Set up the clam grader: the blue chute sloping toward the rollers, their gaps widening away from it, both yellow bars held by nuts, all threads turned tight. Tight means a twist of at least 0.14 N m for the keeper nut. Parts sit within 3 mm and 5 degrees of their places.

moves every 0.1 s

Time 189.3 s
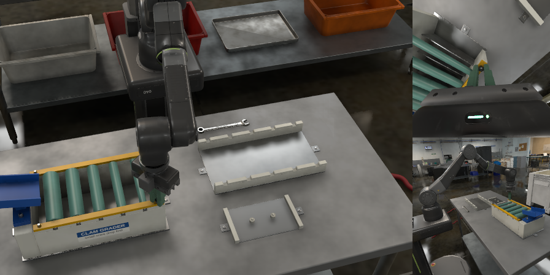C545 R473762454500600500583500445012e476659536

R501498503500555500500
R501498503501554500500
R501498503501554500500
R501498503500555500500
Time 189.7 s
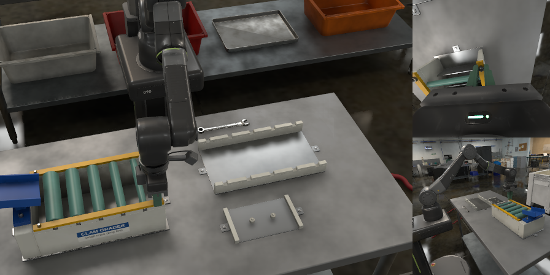C545 R473762454500600500518500402012e476659536

R501498502500555500500
R501498502501555500500
R501498502500555500500
R501498502500555500500
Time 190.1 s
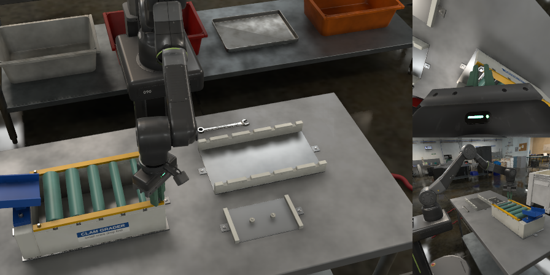C545 R473762454500600500441500419012e476659536

R501498502500551500500
R501498501500532500500
R501498501500512500500
hold
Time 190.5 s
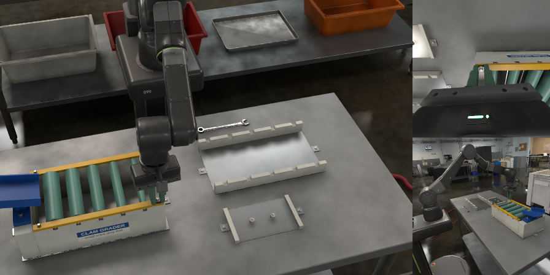C545 R473762454500600500406500465012e476659536

hold
R501498501500500500510
hold
hold
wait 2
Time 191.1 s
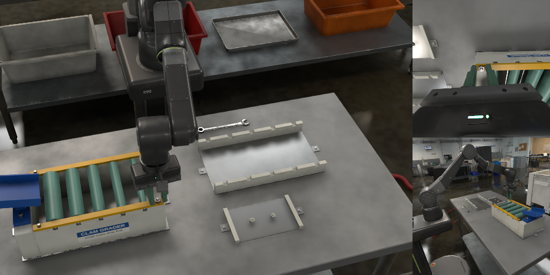C545 R473761454500600500406500466022e476659536

hold
R500500502500496500500
R499500502500479500500
R500499501500460500500
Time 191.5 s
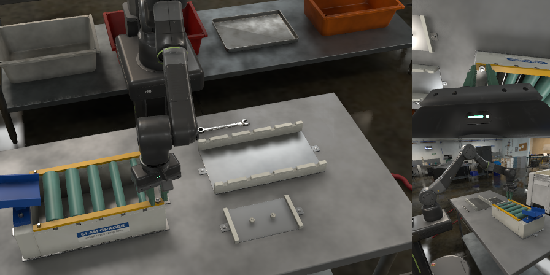C545 R473762454500600500415500447022e476659536

R500499501500450500500
R500499501500448500500
R500499501500449499500
R500499501500449499500
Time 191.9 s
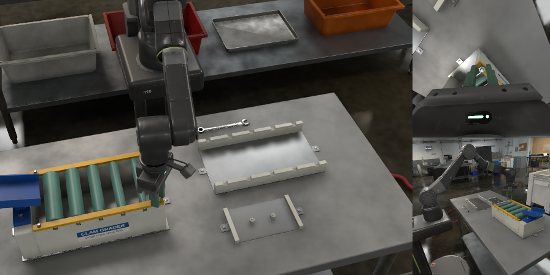C545 R473761454500600500475500403022e476659536

R500499501500448500500
R500499501500448500500
R500499501500449500500
R500500501500449500500
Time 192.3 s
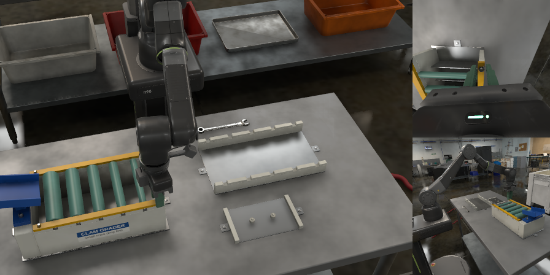C545 R473761454500600500548500413022e476659536

R500499501500448500500
R500499501500448500500
R500499502500449500500
R500499502500449499500
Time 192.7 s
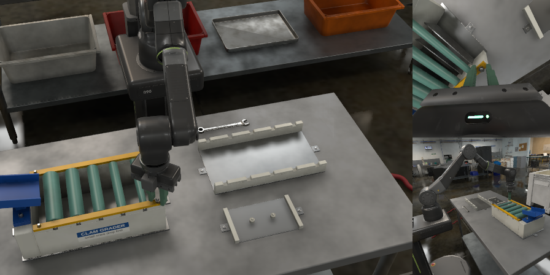C545 R473762454500600500592500461022e476659536

R500499501500448499500
R500499501500448500500
R500500501500448500500
R501499501500449500500
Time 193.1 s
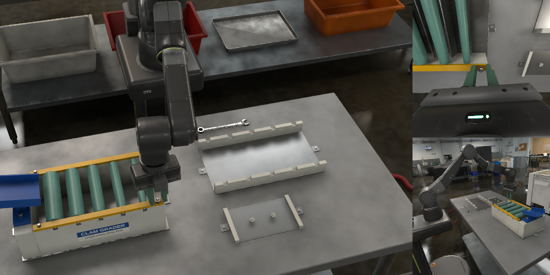C545 R473762454500600501589499545022e476659536

R500499501500449500500
R500499501500448500500
R500499501500448500500
R500499501499452499500
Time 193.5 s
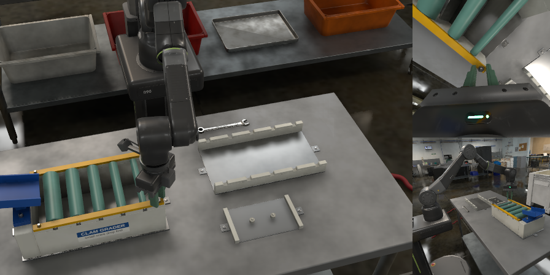C545 R473761454500600501534499594022e476660536

R500499501499470499500
R500499501500489500500
hold
hold
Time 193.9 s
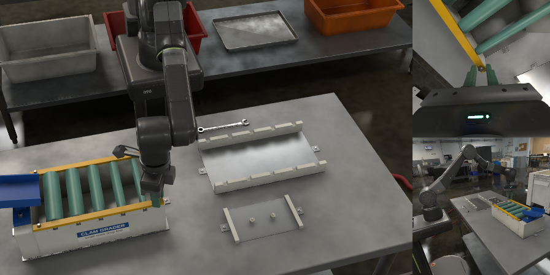C545 R473761454500600501517499599022e476660536

R500499501500500500478
hold
hold
hold
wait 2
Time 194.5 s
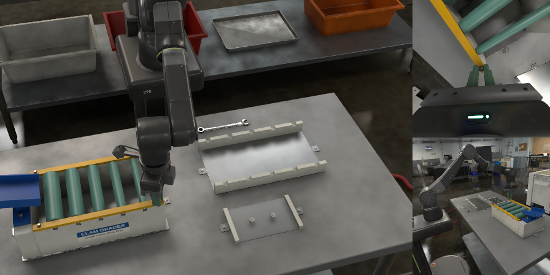C545 R473761454500600501517499599012e476660536

R500499502500504500500
R500499502500523500500
R500499502500544500500
R500499502500555501500
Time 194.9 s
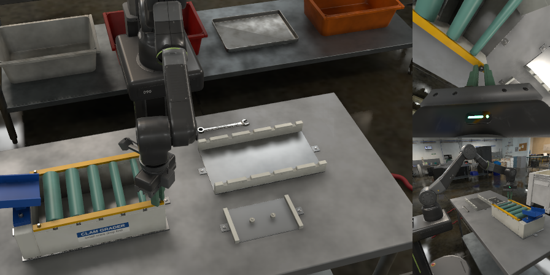C545 R473761454500600500556500583012e476659536

R500499502500557501500
R500499502500557500500
R500499502500556500500
R500499503500556500500
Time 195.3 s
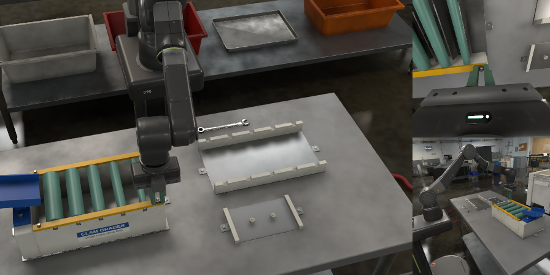C545 R473762454500600500599500515012e476659536

R500499503501557500500
R500499503501557500500
R500499503501557500500
R501499503500557500500
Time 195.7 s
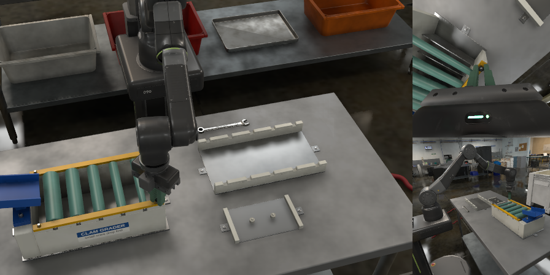C545 R473762454500600500584500445012e476659536

R501499502500557500500
R501499502501557500500
R500499502501557500500
R500499502500556500500
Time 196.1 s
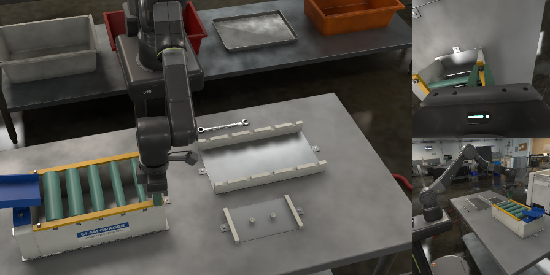C545 R473762454500600500505500400012e476660536

R501499502500556500500
R501499502500557500500
R501499502500555500500
R501499502500547500500
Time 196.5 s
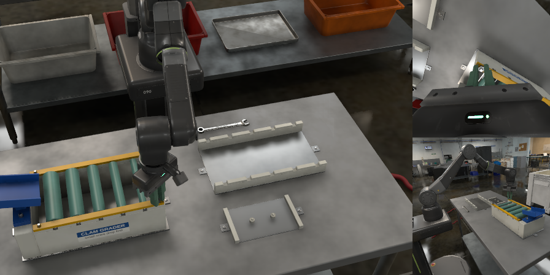C545 R473762454500600500432500427012e476659536

R501499502501537500500
R500499502501528500500
R500499502500520500500
R500499502500511500500
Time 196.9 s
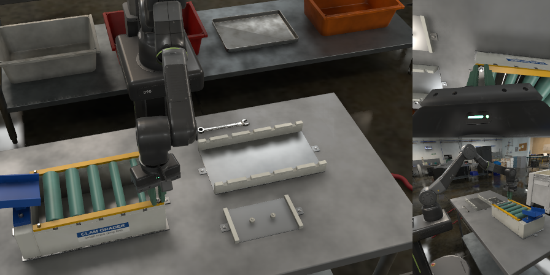C545 R473762454500600500411500455012e476659536

hold
hold
R501499502500501500514
hold
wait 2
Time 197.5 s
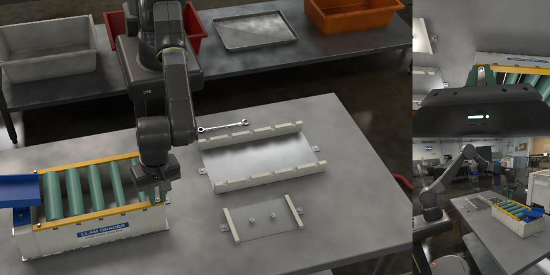C545 R473762454500600500410500457026e476659536

hold
hold
R500498501
R500492501
R500483501
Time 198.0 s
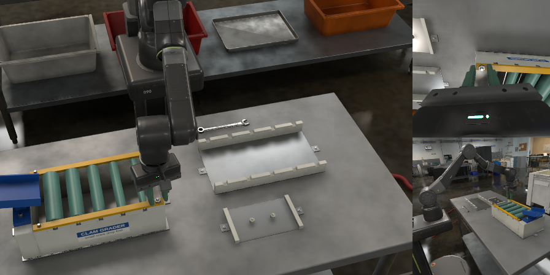C545 R473761454500600500410500457026e476659537

R500473502
R499465503
R499460509
R499458517
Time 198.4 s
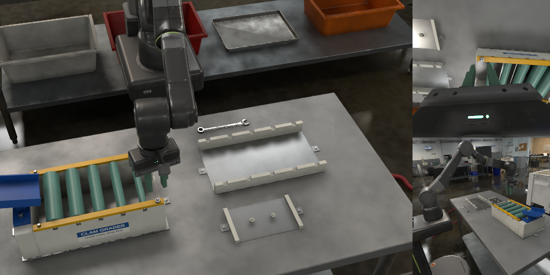C545 R473747456500600500410500457026e475653542

R499461527
R498465533
R498470532
R499475528
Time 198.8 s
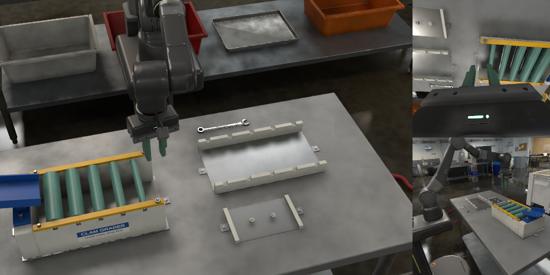C545 R472732468500600500410500457026e474641555

R499482521
R499488515
R499494508
hold
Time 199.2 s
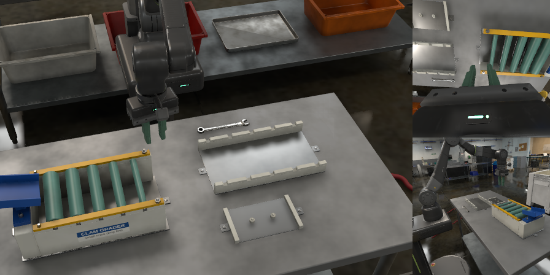C545 R472727474500600500410500457026e473636561

R500499501
hold
hold
hold
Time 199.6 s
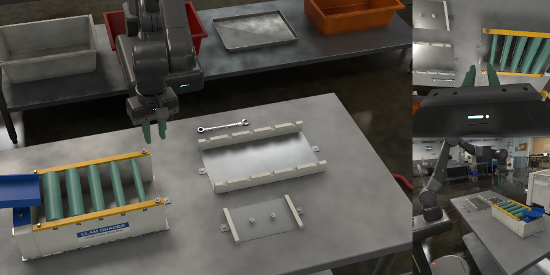C545 R472727474500600500410500457026e473636561

hold
hold
R500499501
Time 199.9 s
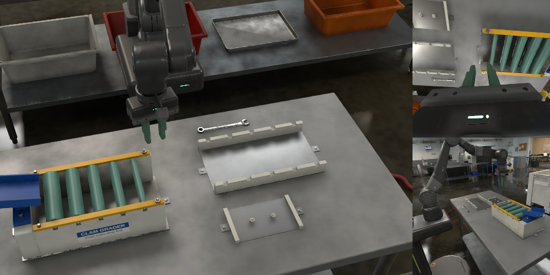C545 R472727474500600500410500457026e473636561

done
